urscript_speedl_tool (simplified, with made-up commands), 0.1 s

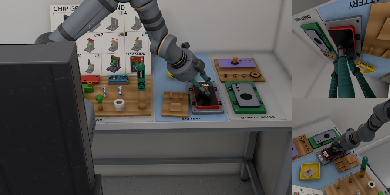R 204 711 1125, 55 77 34, -67 64 -37, 29. Base. Camera 1568, -1 55 83, 100 2 0

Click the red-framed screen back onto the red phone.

speedl(in_tool([0.000, 0.000, 0.000, 0.00, 0.00, 0.00]), a=5)
rq_move(167)
set_base([0.000, 0.000, 0.00])
